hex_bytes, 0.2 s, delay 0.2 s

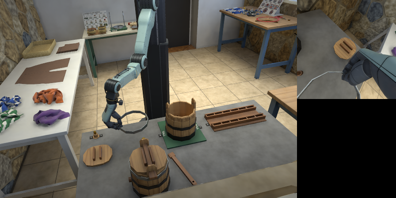R -244 806 924, 41 91 10, -84 42 -34, 0, tips 19 46 149, 25 64 150, 5 64 149, -16 61 145. Base. Camera 935, -4 56 83, 100 8 0

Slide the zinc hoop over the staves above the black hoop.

92C62C6C382D71B619FFF8008008008008008007F680E80A800800800800800800
